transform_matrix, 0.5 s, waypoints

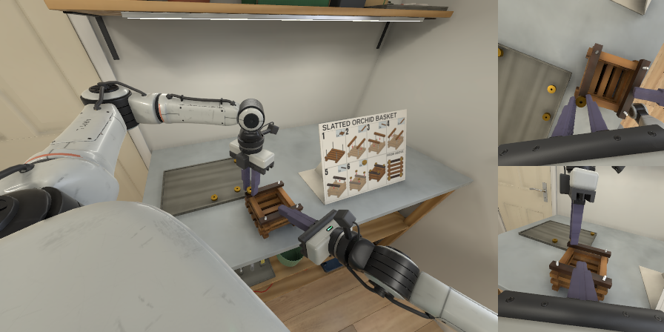R 417 184 100, 19 89 -41, 98 -21 1, 0. L 412 312 102, 0 0 -100, 3 -100 0, 24. Base. Head 43 40. Camera 132 58 521, 56 52 -64, 68 -73 0
right matrix: 0.081 0.978 0.195 0.417 0.402 -0.211 0.891 0.184 0.912 0.006 -0.410 0.100; gripper: 0.000
left matrix: 0.999 0.032 0.002 0.412 0.032 -0.999 0.000 0.312 0.002 0.000 -1.000 0.102; gripper: 0.024
base: 0.000 0.000 0.000
head: 0.751 0.699

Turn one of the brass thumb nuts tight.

right matrix: 0.087 0.977 0.194 0.417 0.413 -0.212 0.885 0.183 0.906 0.003 -0.422 0.095
left matrix: 0.426 -0.905 -0.003 0.411 -0.905 -0.426 0.006 0.313 -0.007 0.000 -1.000 0.102; gripper: 0.000
